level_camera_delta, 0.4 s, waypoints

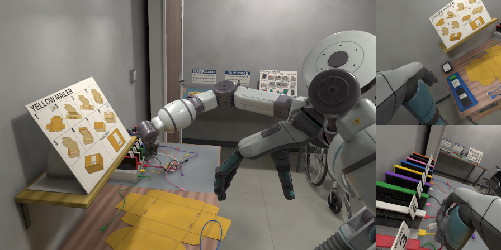R -199 728 1416, -17 98 6, 37 1 93, 0, tips 22 51 132, 30 64 136, 9 56 79. L 152 346 539, 0 100 0, 100 0 -8, 119, tips 21 14 152, 30 -130 154, 6 -130 154. Base. Camera 825, 1 35 94, 100 -2 0

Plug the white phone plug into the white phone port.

R497509507500510533500t504510494i500488492m500500500 L500500500 B500500500
